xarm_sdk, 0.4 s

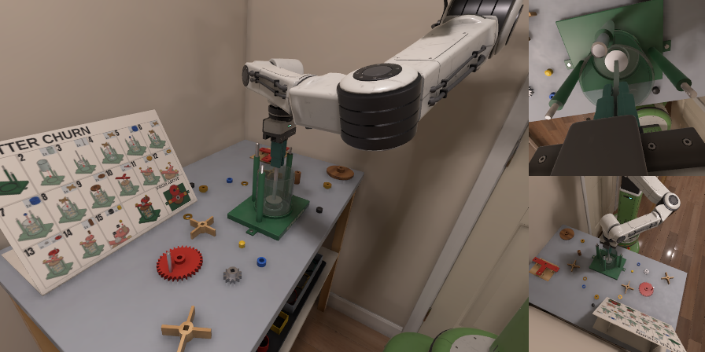R 670 130 171, -1 0 -100, 2 -100 0, 8. Base. Camera 359 724 472, 45 -76 -46, -84 -53 6
arm.set_servo_cartesian([670.5, 129.8, 170.9, -179.9, 0.4, 1.1])
arm.set_gripper_position(70)
base.move(0.0, 0.0, 0.0)

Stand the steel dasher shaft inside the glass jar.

arm.set_servo_cartesian([671.1, 129.9, 161.5, -180.1, 0.6, 1.3])
arm.set_gripper_position(0)
base.move(0.0, -0.1, 0.0)
